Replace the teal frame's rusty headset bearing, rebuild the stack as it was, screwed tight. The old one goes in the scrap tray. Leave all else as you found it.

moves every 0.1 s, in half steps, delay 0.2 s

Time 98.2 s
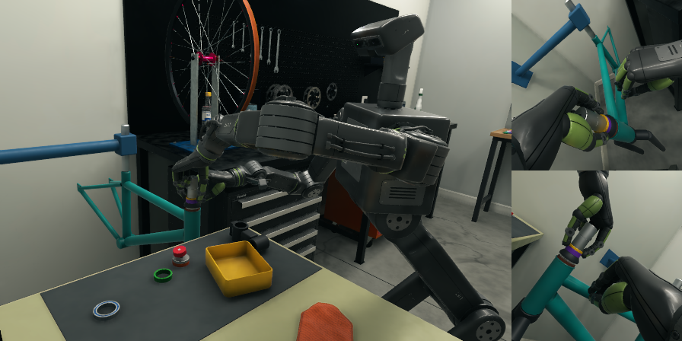C516 R461596494439570462441428463000t515541624i521551626m504550625r488551622l472553609e558602570 L463584472500600500585500447031t515477625i524432626m506431626r490460566l479461560e516520390

L502488500t500492498r500500497l501499497
Rt501503499 L502474500t500492499r500500497
L502458500l500500498
L502446500r500500497l500500498
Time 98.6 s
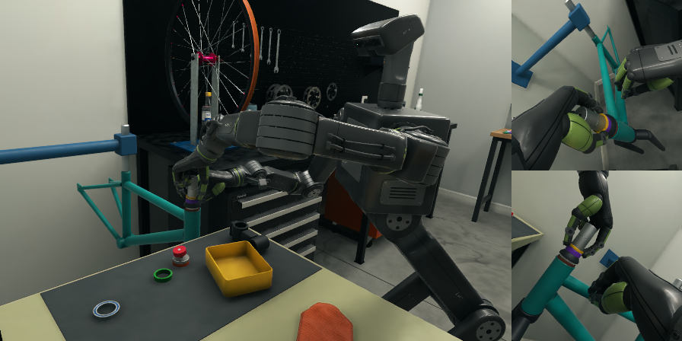C516 R461596494439570462441428463000t515541624i521551626m504550625r488551622l472553609e558602570 L463583472500600500585500447029t515475624i524431625m506431625r491460562l479460556e516519390

L502440498
L502440498e510468499
L503442494r499499499l500499499
L502446486
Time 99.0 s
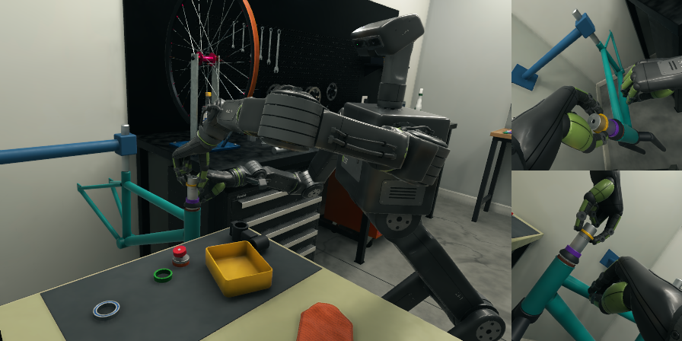C516 R461596494439570462441428463000t515541624i521551626m504550625r488551622l472553609e558602570 L463573472499600500585501447029t515475625i524431625m506431625r491460559l479460554e517516390

L501466464
L502488444r500499499l500499499
L501504419
L500514403e538518433
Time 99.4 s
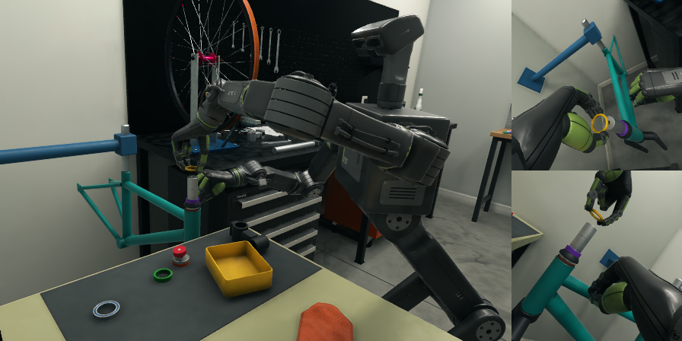C516 R461596495439570462441428463000t515541624i521551626m504550625r488551622l472553609e558602570 L462563467499600500585500447029t515475625i524431625m506431625r490459558l478459553e521512385

L501518397e544520432
L501518397e546524436
L501520397e547528440
L501518397e548526446
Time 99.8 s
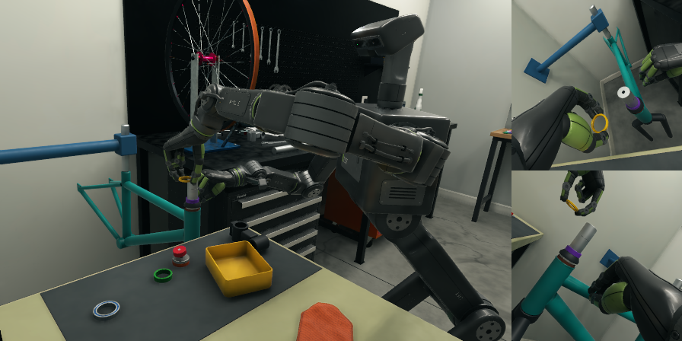C516 R461596494439570462441428463000t515541624i521551626m504550625r488551622l472553609e558602570 L462566446499600500585501447029t515475625i524431625m506431625r490458558l478458552e530516370

L501518397e549526450
L499518397e547528456
L499518397e544528462
L500522401e545524466
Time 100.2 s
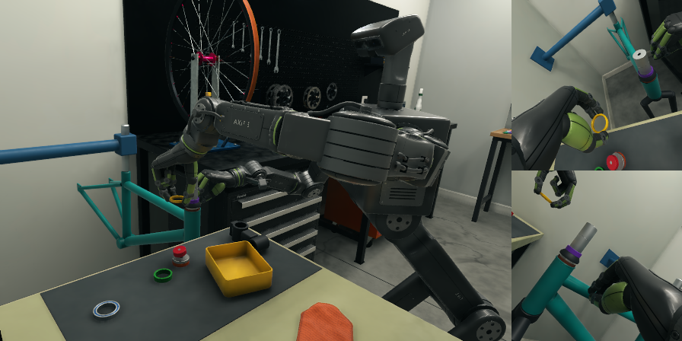C516 R461596494439570462441428463000t515541624i521551626m504550625r488551622l472553609e558602570 L462571424500600500585501447029t515475625i524431625m506431625r490458558l478458552e541522359

L500540413e536522475
L500558429
Ri500498499 L500572456
Rt500502499 L501578478500500500500
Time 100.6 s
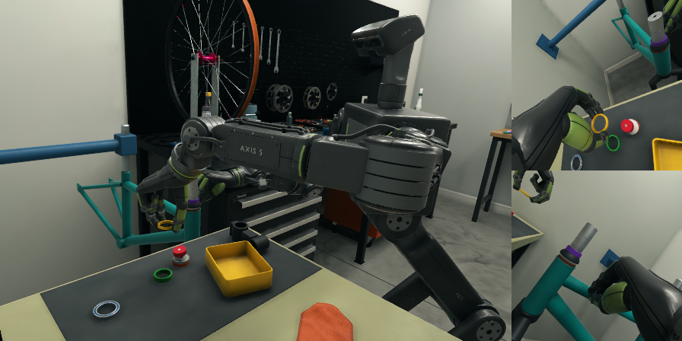C516 R461596494439570462441428463000t515541624i521551626m504550625r488551622l472553609e558602570 L462578403500600500585500447029t515475625i524431625m506431625r490458558l478458552e548528353

L501564494
L500542500
L501526504
L502516502
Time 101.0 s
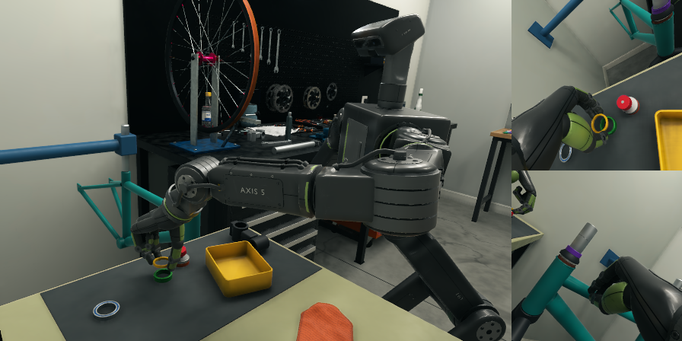C516 R461596494439570462441428463000t514541624i522551626m504550625r488551622l472553609e558602570 L462593398500600500585500447029t515475625i524431625m506431625r490458558l478458552e549533353

L502506502
Ri499497499
Rt501503499
hold
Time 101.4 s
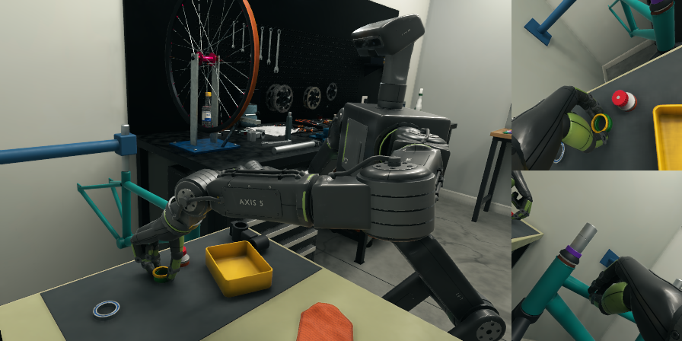C516 R461596494439570462441428463000t514541623i522551626m504550625r488551622l472553609e558602570 L462596399500600500585501447029t515475625i524431625m506431625r490458558l478458552e548534353

Lt500494499m500502500r500499500
Rt501503500 Lt500498500i500501500m500501500r500499500
Lt500501500i500499500m500499500r500501500
Lt500503500i500497500m500497500r500501500
Rt501503499 Lt500505500i500495500m500495500
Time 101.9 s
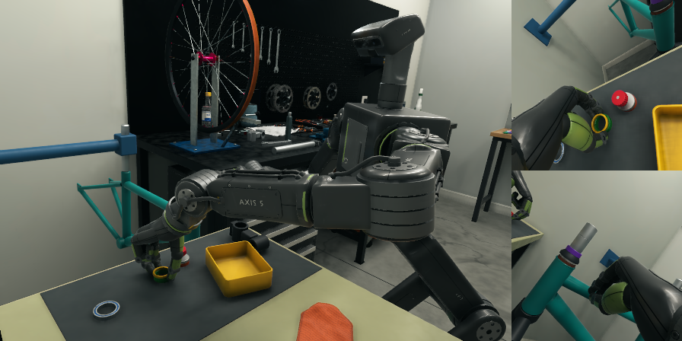C516 R461596494439570462441428463000t514541624i521551626m504550625r488551622l472553609e558602570 L462596399500600500585500447030t515476625i524431625m506430626r490458558l478458552e548534353

Ri500497499 Lt500507500i500493500m500494500r500500503l500501501
Lt500504500i500496500m500497500r500500504l501503503
Rt501502499 Lr500501503l500501503
Lr500500502l500501502
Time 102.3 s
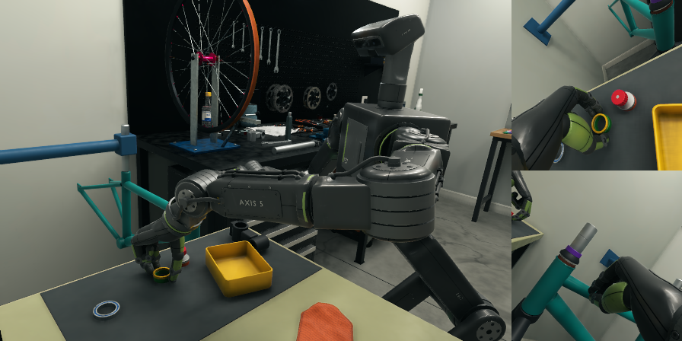C516 R461596494439570462441428463000t514542624i521551626m504550625r488551622l472553609e558602570 L462597399500600500585500447042t515482625i524425626m506424626r490459559l478459553e548534353

Lr500500502l500500502
L502494502r500500502
L502486502r500500502
L502472502r500500502l500500502
Rt501503500 L502448502r500500502
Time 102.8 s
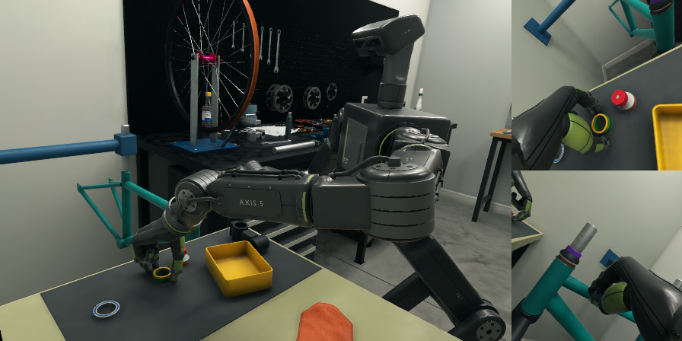C516 R461596494439570462441428463000t515541624i521551626m504550625r488551622l472553609e558602570 L462596399500600500585500447043t515482625i524424626m506424626r490459563l478461556e548534353

L503428508r500500502e500472502
Rt501503499 L502416527l501500502e495466505
L503412551e486462512
L503428577
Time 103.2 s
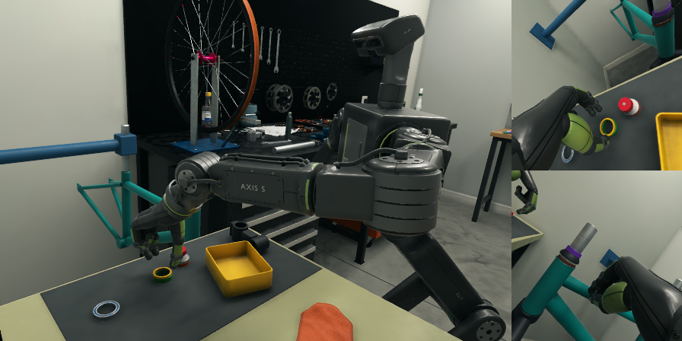C516 R461596494439570462441428463000t515542624i522551626m504550625r488551622l472553609e558602570 L462585400500600500585501447043t515482625i524424626m506424626r490459565l478461558e549529353

L505450594
L503464604
L503470605
L503474607e449472547
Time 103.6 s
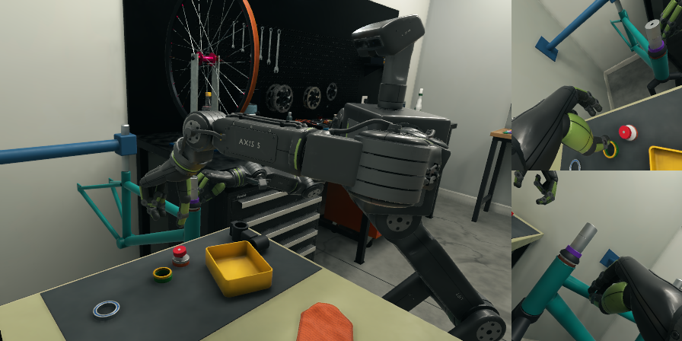C516 R461596494439570462441428463000t515542624i522551626m504550625r488551622l472553609e558602570 L462571416500600500585500447043t515482625i524424625m506424626r490459566l479461560e541522359

L505474608e450466553
L505474606e451468558
L505474606e453472562
L503472606e454472568
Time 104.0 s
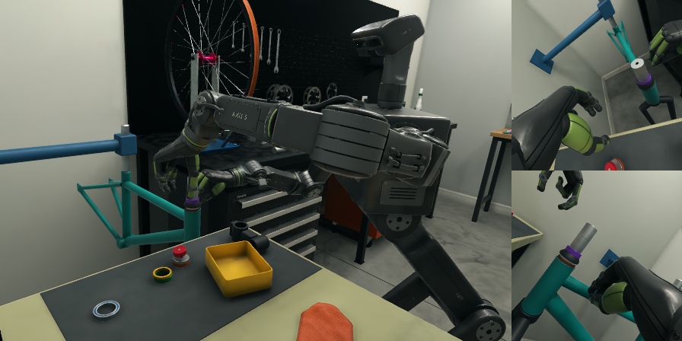C516 R461596494439570462441428463000t515542624i522551626m504550625r488551622l472553609e558602570 L462566439500600500585500447043t515482625i524424625m506424626r490459566l479461560e531516370

L503476604e457474573
L503486591e462484567
L503500575e470492556
L503528549e476506539
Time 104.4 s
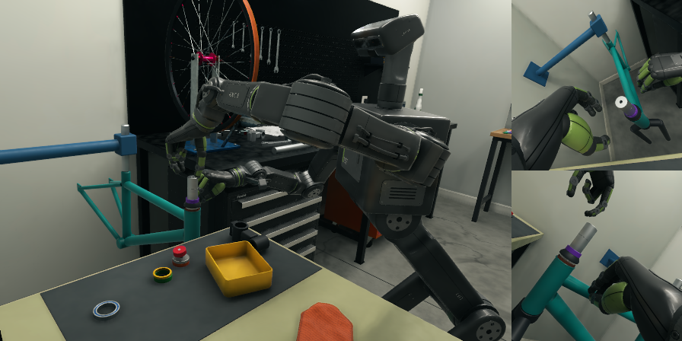C516 R461596494439570462441428463000t515542624i522551626m504550625r488551622l472553609e558602570 L462561462500600500585500447043t515482625i524424625m506424626r490459566l479461560e522510384

L502554527e483520520
L501576510e485534508
L502582502e485540504
L502570498e490534501
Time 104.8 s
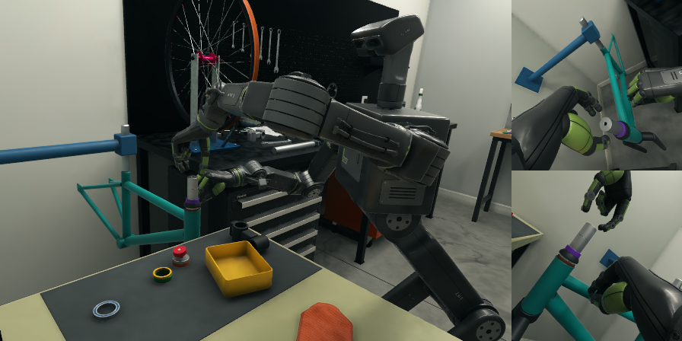C516 R461596494439570462441428463000t515542624i522551626m504550625r488551622l472553609e558602570 L462569472500600500585500447043t515482625i524424625m506424626r490459566l479461560e517514390

L502550498
L502534498
L502522498
L502510498
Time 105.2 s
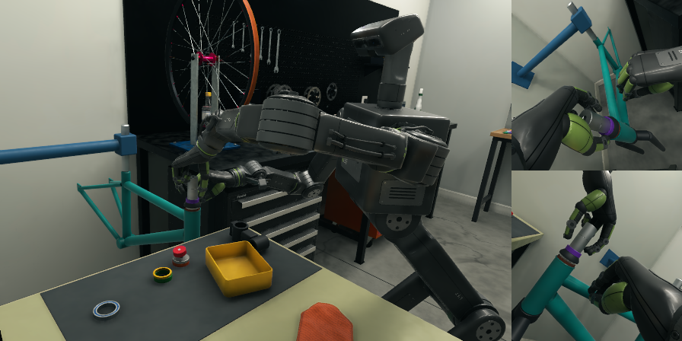C516 R461596494439570462441428463000t515542624i522551626m504550625r488551622l472553609e558602570 L463583472500600500585500447043t515482625i524424625m506424626r490459566l479461560e516520390

hold
hold
hold
Lt500487500i500512500m500513500
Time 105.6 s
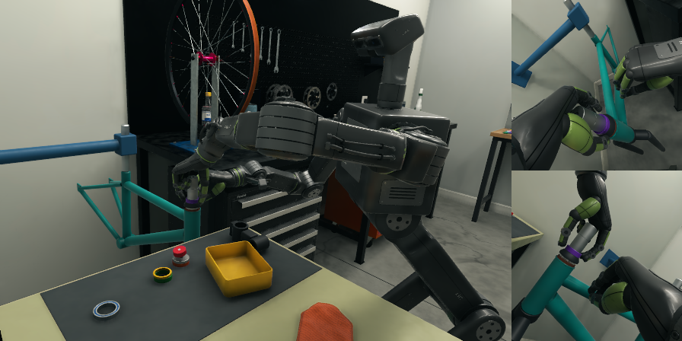C516 R461596494439570462441428463000t515542624i522551626m504550625r488551622l472553609e558602570 L463585472500600500585500447043t515482625i524424625m506424626r490459566l479461560e515521390

hold
Lt500488500i500512500m500512500
Lt501496498i499500499m500501498l500500499
Lt501490497i499501499m500502497r500500497l500500497
L502496498i499501498
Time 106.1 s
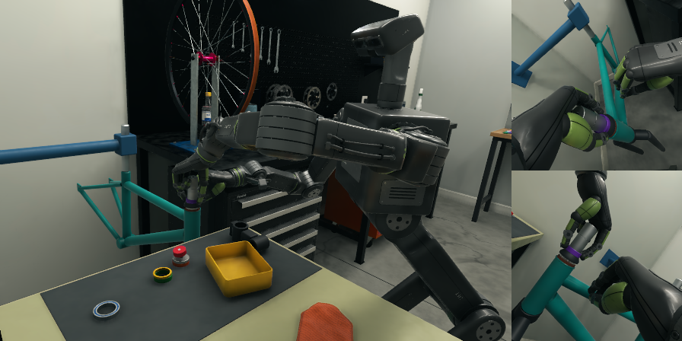C516 R461596494439570462441428463000t515542624i522551626m504550625r488551622l472553609e558602570 L463585472500600500585501447029t514477626i525433626m506433627r490459566l479461560e515521390

L502486500t501488498i499506499m500506498r500500497
L502474500500500500500t501490498r500500497l501499498
L502458500l501499498
L502444500
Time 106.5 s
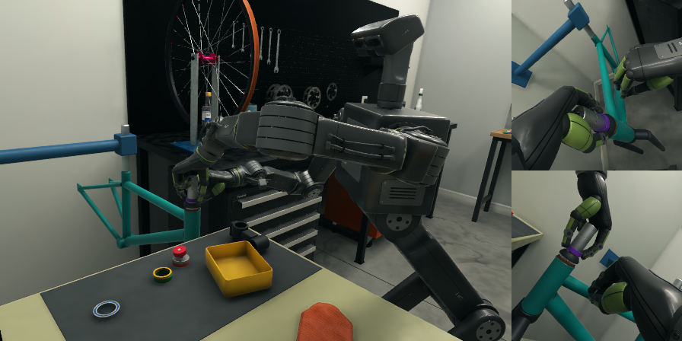C516 R461596494439570462441428463000t515542624i522551626m504550625r488551622l472553609e558602570 L463584472500600500585500447029t515475625i524431625m506431625r490459563l479461557e516520390

L502436498t501489498r500500497l500500498e508468501
L502438498e510468499
L502436498e510470501
L501440492r499499498l500499498
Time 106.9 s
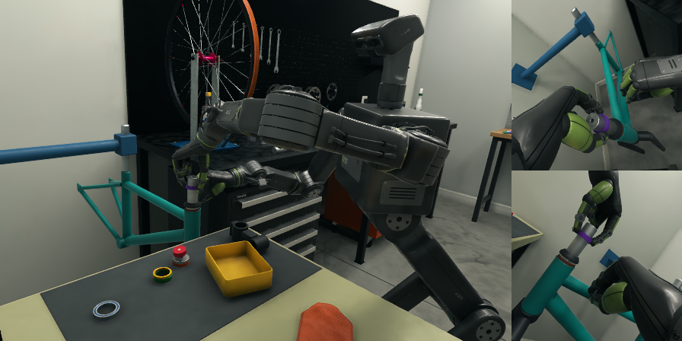C516 R461596494439570462441428463000t515542624i522551626m504550625r488551622l472553609e558602570 L463572472500600500585500447029t515476625i524432626m506432625r490459560l479460554e518513390

L500454474
L499476451
L496496427r500499498l500499499
L493510406e531518438
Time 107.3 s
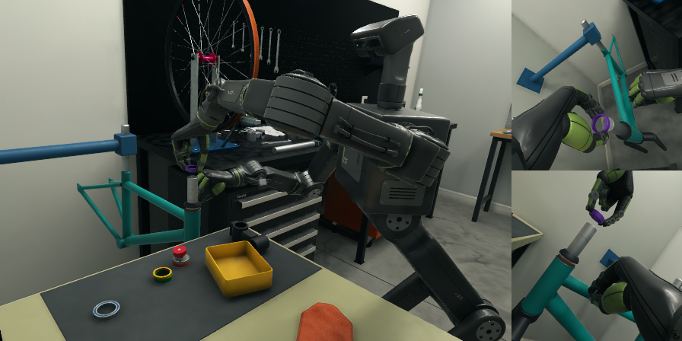C516 R461596495439570462441428463000t515542624i522551626m504550625r488551622l472553609e558602570 L462562468500600500585500447029t515476625i524432626m506432625r490459557l479459552e521511386

L493516396e538522433
L493518394e542526435
L493520392e543528441
L493518392e544528446
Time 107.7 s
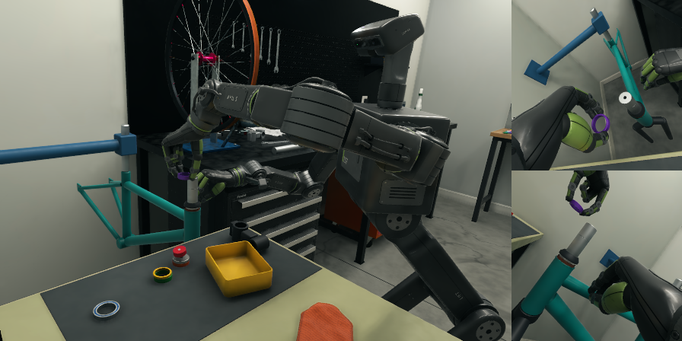C516 R461595494439570462441428463000t515542624i522551626m504550625r488551622l472553609e558602570 L460564448500600500585501447029t515476625i524432626m506432625r490458556l478458551e529515372

L491516394e541526453
L491516394
L491516394
L493518394
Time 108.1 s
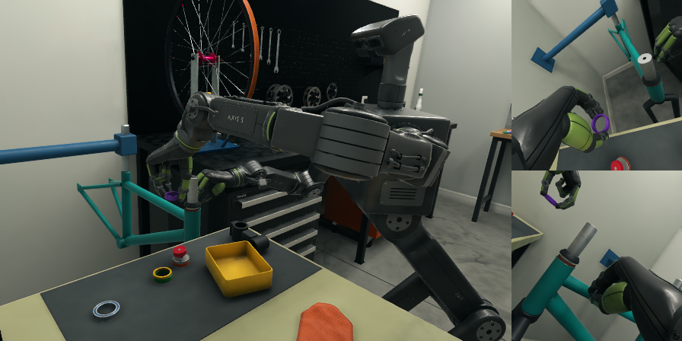C516 R461596494439570462441428463000t515542624i522551626m504550625r488551622l472553609e558602570 L459568428500600500585500447029t515476625i524432626m506432625r490458556l478458551e536520364

L493520396
L492524398e527518480
L494540412
L496560431
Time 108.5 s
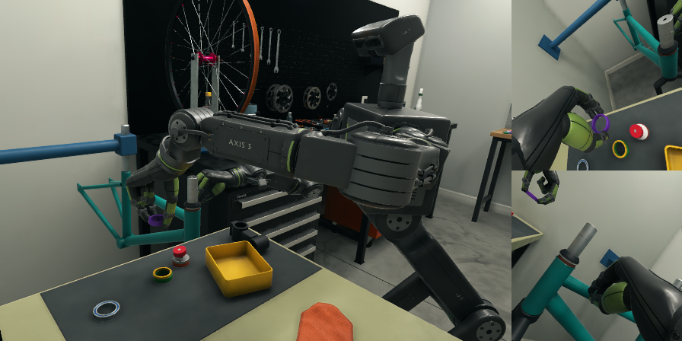C516 R461596494439570462441428463000t515542624i522551626m504550625r488551622l472553609e558602570 L457572404500600500585500447029t515476625i524432626m506432625r490458556l478458551e544526356

L496578457
L497584479t500489498m500505499r500499500
L501570496
L502546502
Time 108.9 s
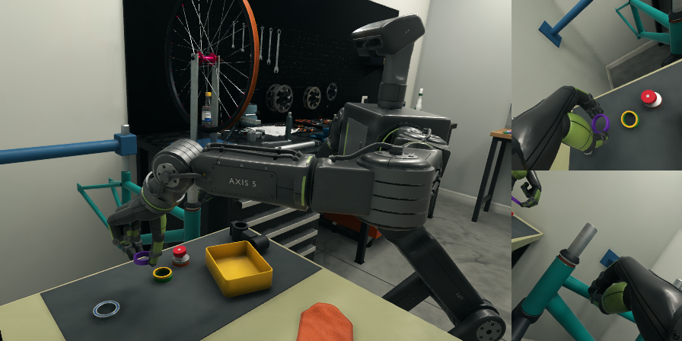C516 R461596494439570462441428463000t515542624i522551626m504550625r488551622l472553609e558602570 L455588388500600500585500447029t515476625i524432626m506432625r490458556l478458551e547533354

L502528502e496506499
L502518502e496502499
Le498500502
hold
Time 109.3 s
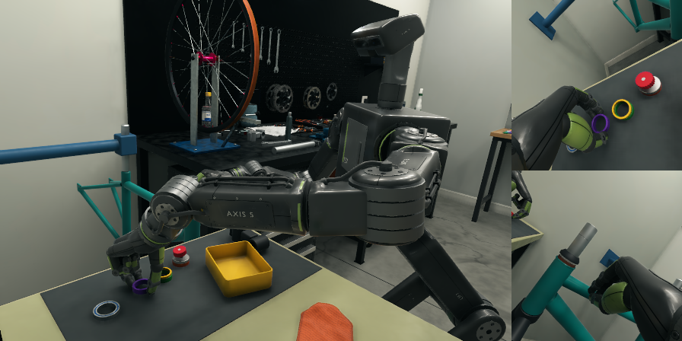C516 R461596494439570462441428463000t515542624i522551626m504550625r488551622l472553609e558602570 L455597388500600500585500447029t514475625i524432626m506431626r490457556l478458551e546536354

hold
hold
Lt501492498i500504499m500504499
Lt500497500i500501500m500501500
Lt500501500i500499500m500499500
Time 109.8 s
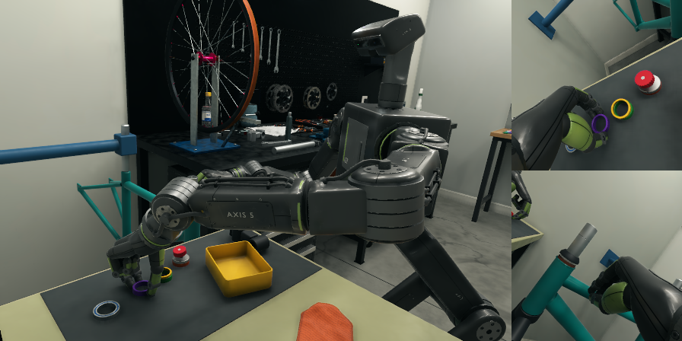C516 R461596494439570462441428463000t515542624i522551626m504550625r488551622l472553609e558602570 L455597388500600500585500447029t514476625i524432626m506432626r490457556l478458551e546535354

Lt500503500i500497500m500497500
Lt500505500i500495500m500495500
Lt501514499i499486499m500486499r500502503l501502502
Lt501515500i499489500m500486499r500502507l500501503
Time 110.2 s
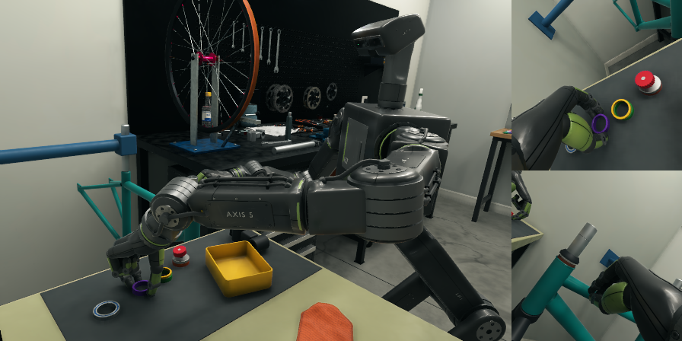C516 R461596494439570462441428463000t515542624i522551626m504550625r488551622l472553609e558602570 L455597388500600500585500447033t514477625i524430626m506429626r490457556l478458551e546536354

Lt501515499i500494499m500488498r500500505l501502506
Lt501511500m500498500r500500503
Lt501509500i500501500m500503501r500500502l500500503
Lm500504501l500500502
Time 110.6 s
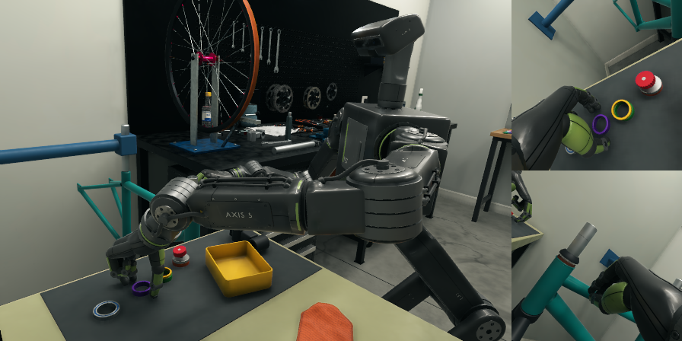C516 R461596494439570462441428463000t515542624i522551626m504550625r488551622l472553609e558602570 L455598388500600500585500447056t515488624i524419625m506415625r490458562l479460556e546536354

Lm500503500r500500502l500500502
Lt500495500i500502500m500502499r500501503
L504492501t500488500i500504500m500503499r500501500l500500499
L504478501t500487500m500503500r500500497l501500497
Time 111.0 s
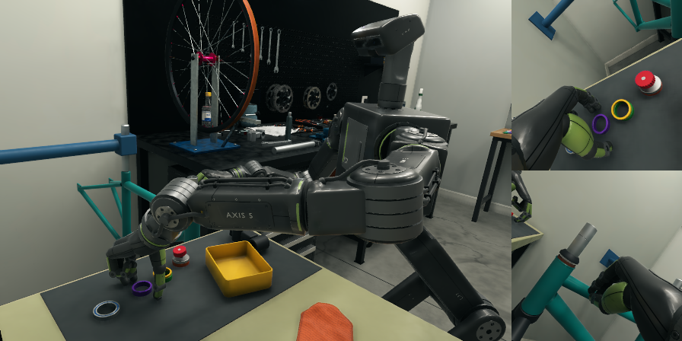C516 R461596494439570462441428463000t515542624i522551626m504550625r488551622l472553609e558602570 L455598388500600500585500447059t515493624i523419625m506418625r490459564l479460559e546536354

L502452502t500490500m500503500r500500497
L503430505t500504500i500497500m500499501r500500502l500500502
L506414517r500500502l500501502
L507410535m500498500r500500502l500500502e495462505
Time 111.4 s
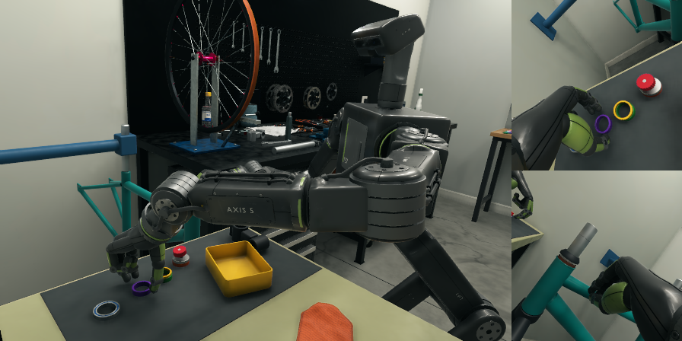C516 R461596494439570462441428463000t515542624i522551626m504550625r488551622l472553609e558602570 L455591388500600500585500447043t516480624i523423625m506421625r490460562l479460556e547533354

L508422560r500500502l500500501
L508440582
L508460596
L510472602
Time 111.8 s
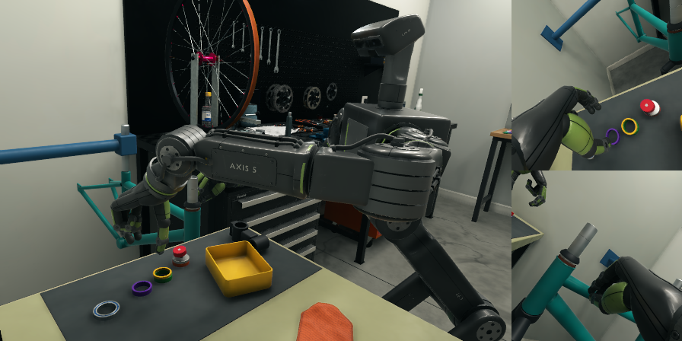C516 R461596494439570462441428463000t515542624i522551626m504550625r488551622l472553609e558602570 L456575397500600500585500447052t515487624i523420625m506419625r490460565l479461559e545526355

L509476604e465474529
L511478605e463470535
L511478605e460474539
L511478605e457474544
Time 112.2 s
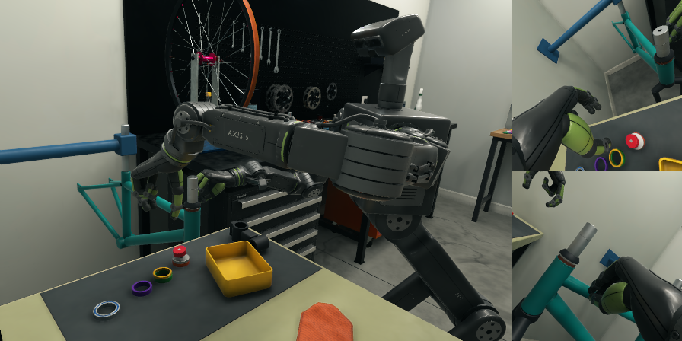C516 R461596494439570462441428463000t515542624i522551626m504550625r488551622l472553609e558602570 L458569419500600500585500447053t515487624i523420625m506419625r490460566l479461559e538521362

L509476604e456472550
L510478602e458474555
L510478602500500500500e457474563
L512478601e460474565
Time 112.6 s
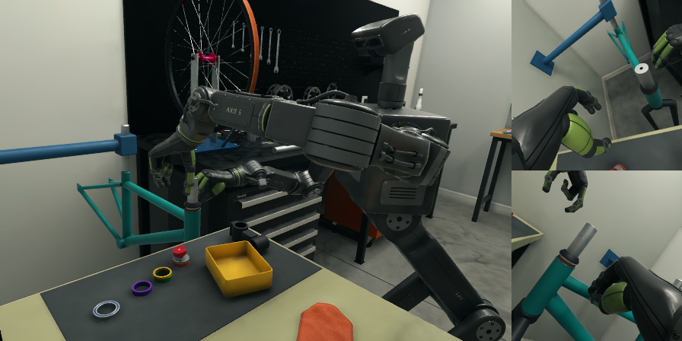C516 R461596494439570462441428463000t515542624i522551626m504550625r488551622l472553609e558602570 L459564441500600500585500447053t515487624i523420625m506419625r490460566l479461559e529515372

L510480596500500500500e464476566
L509486590e467482564
L508504572e472492553
L505528549
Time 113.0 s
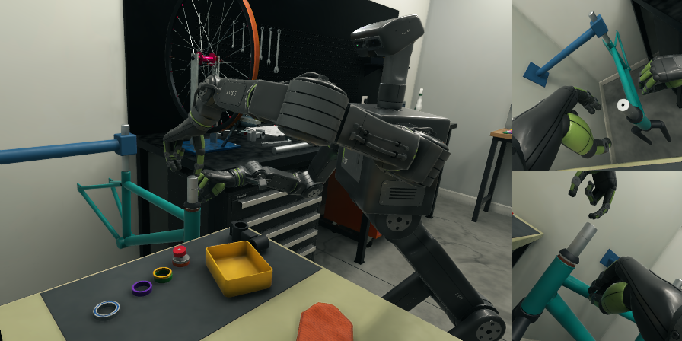C516 R461596494439570462441428463000t515542624i522551626m504550625r488551622l472553609e558602570 L461560462500600500585499447053t515487624i523420625m506419625r490460566l479461559e521510386

L503560525
L503582508
L502588500
L502582498e490536503
